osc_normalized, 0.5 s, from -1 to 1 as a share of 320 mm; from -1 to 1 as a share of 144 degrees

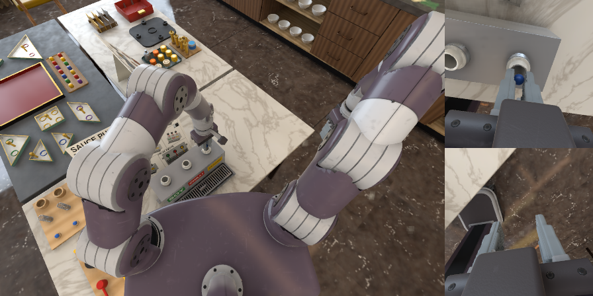R 331 -457 1069, -1 0 -100, 1 -100 0, 48. L 413 -3 957, 0 1 -100, 53 -85 -1, 15. Base. Camera 6 -12 1696, 46 -7 -89, -15 -99 0

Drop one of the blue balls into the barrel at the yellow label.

[0.000, 0.000, 0.000, 0.000, 0.000, 0.000, -0.03, -0.003, 0.004, -0.041, 0.000, 0.000, 0.000, 0.74, 0.000, 0.000, 0.000]
